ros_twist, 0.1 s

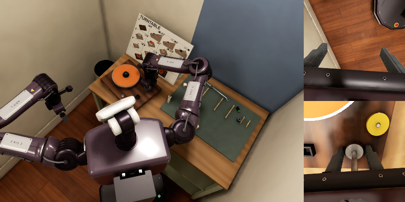R 515 -202 62, 0 0 -100, 61 -79 0, 45. L 384 302 188, 0 0 -100, -94 -34 0, 110. Base. Camera -205 13 1293, 45 -15 -88, -22 -97 6

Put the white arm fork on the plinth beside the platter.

right_twist: {linear: {x: 0.000, y: -0.001, z: 0.069}, angular: {x: 0.00, y: 0.00, z: 0.00}}
right_gripper: {position: 0.045}
left_twist: {linear: {x: 0.000, y: 0.000, z: 0.000}, angular: {x: 0.00, y: 0.00, z: 0.00}}
left_gripper: {position: 0.110}
cmd_vel: {linear: {x: 0.000, y: 0.000}, angular: {z: 0.00}}
